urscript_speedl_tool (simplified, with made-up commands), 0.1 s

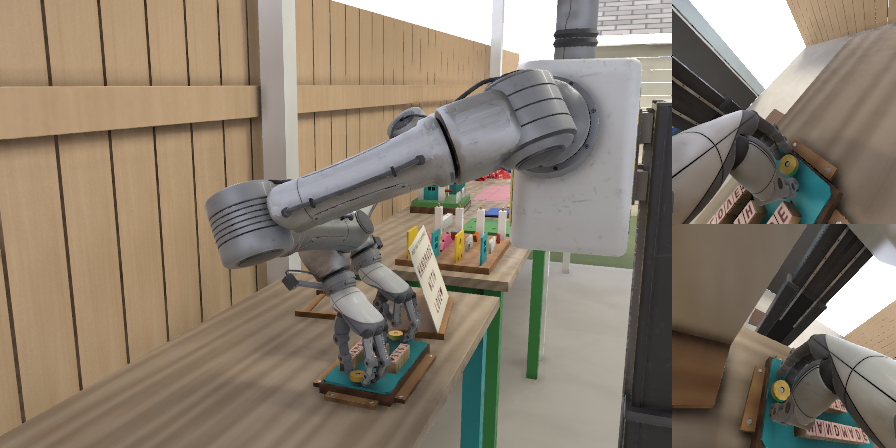R 119 498 1260, 0 100 0, 75 0 -66, 38, tips 14 23 134, 26 78 136, 7 78 136, -11 45 67. L 35 499 1069, 0 100 -1, -69 0 72, 37, tips 14 -24 134, 26 -78 136, 6 -77 135, -11 -45 67. Base. Camera 543, 0 21 98, 100 1 0

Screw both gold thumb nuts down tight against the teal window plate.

right: speedl(in_tool([0.010, 0.000, -0.002, -0.02, -0.01, -0.08]), a=5)
right: rq_move(161)
right: set_thumb([0.000, 0.000, 0.000])
right: set_index([0.000, 0.000, 0.000])
right: set_middle([0.000, 0.000, 0.000])
right: set_ring([0.000, 0.000, 0.000])
left: speedl(in_tool([0.000, 0.001, -0.003, 0.01, 0.00, -0.09]), a=5)
left: rq_move(164)
left: set_thumb([0.000, 0.000, 0.000])
left: set_index([0.000, 0.000, 0.000])
left: set_middle([0.000, 0.000, 0.000])
left: set_ring([-0.007, 0.014, 0.009])
set_base([0.000, 0.000, 0.00])
